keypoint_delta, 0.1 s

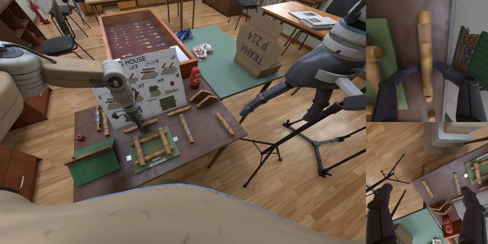R 221 239 176, 0 100 0, -100 0 9, 126, tips 0 -74 146, 0 74 147. L -221 562 340, 0 100 0, -41 0 91, 35, tips 0 26 146, 0 -26 146. Base. Head 5 57. Camera 579, 0 84 54, 100 0 0

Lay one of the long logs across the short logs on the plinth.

L500500500502500495497500505t500496500i500504500 B500500500
